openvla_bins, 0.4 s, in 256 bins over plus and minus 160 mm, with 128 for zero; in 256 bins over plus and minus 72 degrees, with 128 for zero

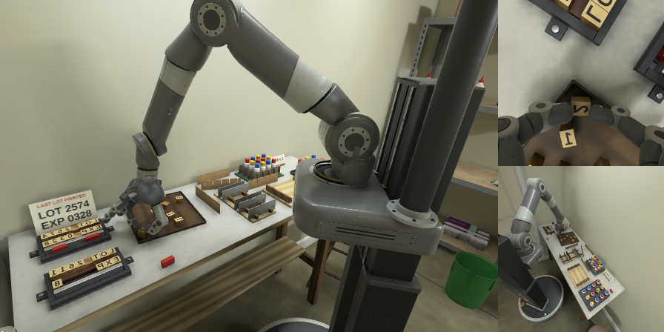R -336 200 862, -18 95 25, -92 -25 29, 18, tips 0 -22 158, 30 118 162, 0 20 160, -30 120 162. Base. Camera 571, 6 -92 -39

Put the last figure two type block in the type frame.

122 114 108 128 132 129 28 128 128 128 128 128 128 128 128 128 128 127 129 128 128 128
